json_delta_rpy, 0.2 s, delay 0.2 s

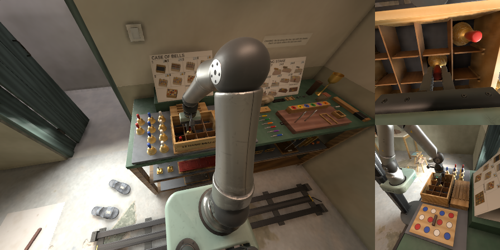R 460 38 104, 0 0 -100, 0 100 0, 16. Camera 7 136 703, 62 -12 -77, -18 -98 0

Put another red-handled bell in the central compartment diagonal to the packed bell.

{"arm": {"grip": 0.28}}
